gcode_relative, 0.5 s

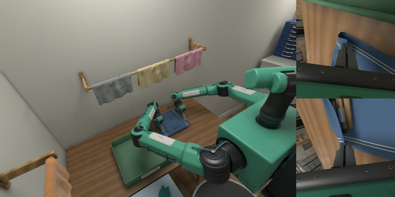R 574 -29 822, -64 2 -77, 77 -1 -64, 2. L 576 184 819, -64 1 -77, 77 -2 -64, 2. Base. Camera -103 559 1730, 74 -32 -60, -48 -87 -13

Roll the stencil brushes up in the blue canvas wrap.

T1 G91 G1 X6.4 Y-2.9 Z-3.6 A0.0 B2.1 C0.0 S3.0
T2 G91 G1 X6.5 Y3.1 Z-3.6 A-0.1 B2.5 C0.0 S2.9
